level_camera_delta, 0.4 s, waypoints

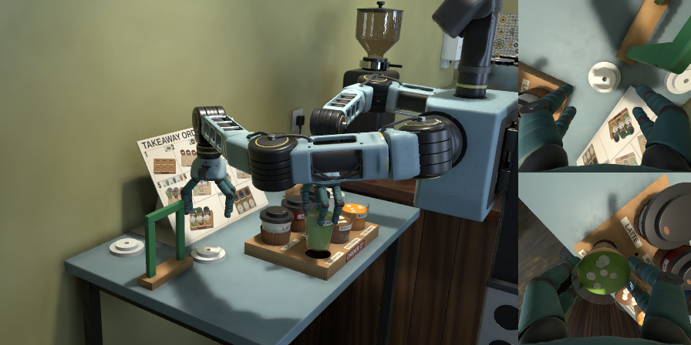R 164 472 1201, 0 100 0, -36 0 93, 61, tips 19 -39 131, 19 39 131, -19 38 131, -19 -39 131. L -108 481 1231, 0 100 0, -100 0 10, 84, tips 19 50 131, 19 -50 131, -19 -51 131, -19 51 131. Base. Camera 612, 1 30 95, 100 -4 0

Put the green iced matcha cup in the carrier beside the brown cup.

R500503500500500500486t500507500i500489499m500488499r500511499 L500500500500500500501t500500500i500500500m500500500r500500500 B500501500
